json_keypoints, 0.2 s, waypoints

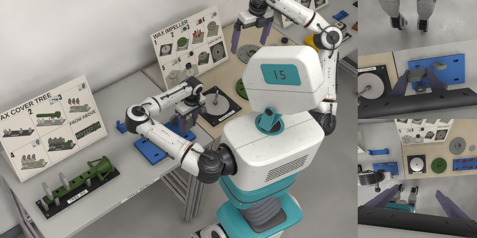R 436 -147 466, 0 0 -100, 0 -100 0, 128. L 421 98 95, 0 0 -100, -22 98 0, 54. Base. Camera -619 803 1631, 54 -34 -77, -46 -89 7
{"right": {"points": [435.8, -146.7, 586.4, 435.7, -72.7, 466.4, 435.7, -220.7, 466.4]}, "left": {"points": [420.8, 98.5, 214.9, 413.2, 134.5, 94.9, 429.5, 62.4, 95.0]}, "base": [0.0, 0.0, 0.000]}

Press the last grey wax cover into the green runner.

{"right": {"points": [435.4, -146.8, 586.5, 435.4, -72.8, 466.5, 435.4, -220.8, 466.5]}, "left": {"points": [419.9, 104.0, 254.6, 412.9, 135.3, 134.6, 428.2, 72.8, 134.7]}, "base": [-0.3, 0.0, 0.000]}
